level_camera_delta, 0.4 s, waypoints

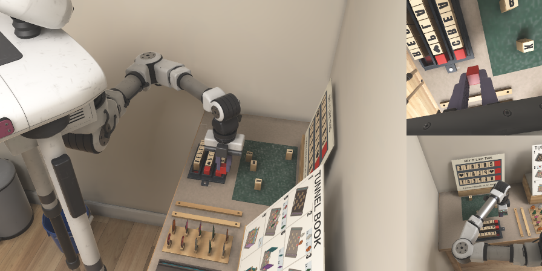R 60 878 893, 1 100 0, 97 -1 -24, 18. Base. Camera 966, 0 65 76, 100 0 0

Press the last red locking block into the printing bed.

R420507545500497501490 B500500500
